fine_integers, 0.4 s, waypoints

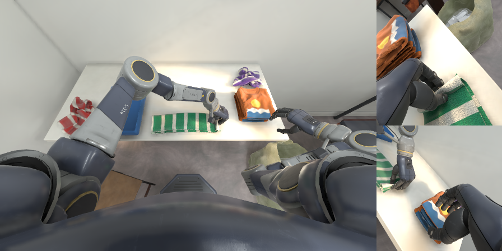R 364 -393 177, 32 19 -93, 81 46 37, 44, tips 15 17 124, 21 76 126, 4 77 126, -13 77 122, -27 79 109. L 457 -172 20, 0 10 -100, 2 100 10, 5, tips 15 -33 126, 21 -54 126, 3 -53 126, -13 -48 122, -28 -49 110. Base. Head 0 62. Camera 98 -2 666, 47 0 -88, 0 -100 0
36353,-39300,17722,14600,25201,4907,4433,1490,1712,12448,2127,7637,12565,374,7653,12554,-1253,7675,12164,-2701,7892,10921,45734,-17248,2023,314,31356,1509,511,1469,-3309,12552,2141,-5378,12649,322,-5262,12637,-1303,-4805,12178,-2797,-4930,10963,0,0,0,-9,10808

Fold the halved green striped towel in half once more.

36355,-39283,17743,14599,25200,4902,4454,1504,1686,12430,2099,7581,12606,380,7609,12478,-1240,7638,12150,-2736,7834,10945,45655,-16516,3727,319,31380,1292,0,1677,-5438,11817,2011,-4138,12169,459,-4601,12267,-1276,-4692,12125,-2789,-4925,10963,-5,-4,-1,-12,10806
